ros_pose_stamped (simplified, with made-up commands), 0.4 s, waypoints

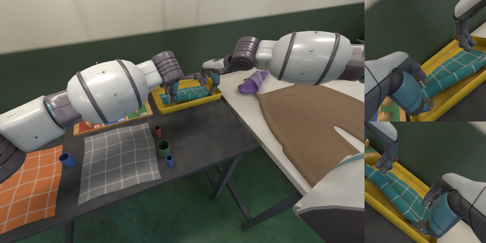R 693 -474 71, 11 1 -99, 99 0 11, 38, tips 22 29 153, 30 87 154, 6 88 155. L 728 -295 69, 9 -5 -99, -93 35 -10, 37, tips 21 -29 153, 30 -87 154, 6 -86 154. Head -32 49. Camera 219 -41 531, 56 -35 -75, -52 -85 0
right_pose: {position: {x: 0.6930, y: -0.4736, z: 0.0709}, orientation: {x: 0.706, y: 0.706, z: 0.042, w: 0.035}}
right_gripper: {position: 0.0384}
right_thumb: {thumb_x: 0.0215, thumb_y: 0.0289, thumb_z: 0.1529}
right_index: {index_x: 0.0298, index_y: 0.0875, index_z: 0.1545}
right_middle: {middle_x: 0.0059, middle_y: 0.0879, middle_z: 0.1546}
left_pose: {position: {x: 0.7275, y: -0.2955, z: 0.0686}, orientation: {x: -0.569, y: 0.821, z: -0.047, w: 0.023}}
left_gripper: {position: 0.0369}
left_thumb: {thumb_x: 0.0211, thumb_y: -0.0294, thumb_z: 0.1533}
left_index: {index_x: 0.0302, index_y: -0.0869, index_z: 0.1544}
left_middle: {middle_x: 0.0055, middle_y: -0.0864, middle_z: 0.1544}
head: {pan: -0.550, tilt: 0.849}

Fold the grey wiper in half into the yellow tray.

right_pose: {position: {x: 0.6868, y: -0.4727, z: 0.1063}, orientation: {x: 0.706, y: 0.707, z: 0.031, w: 0.025}}
right_gripper: {position: 0.0519}
right_thumb: {thumb_x: 0.0215, thumb_y: 0.0221, thumb_z: 0.1529}
right_index: {index_x: 0.0298, index_y: 0.0936, index_z: 0.1545}
right_middle: {middle_x: 0.0059, middle_y: 0.0939, middle_z: 0.1545}
left_pose: {position: {x: 0.7216, y: -0.2944, z: 0.1043}, orientation: {x: -0.569, y: 0.821, z: -0.033, w: 0.016}}
left_gripper: {position: 0.0516}
left_thumb: {thumb_x: 0.0211, thumb_y: -0.0228, thumb_z: 0.1533}
left_index: {index_x: 0.0302, index_y: -0.0934, index_z: 0.1544}
left_middle: {middle_x: 0.0055, middle_y: -0.0948, middle_z: 0.1543}
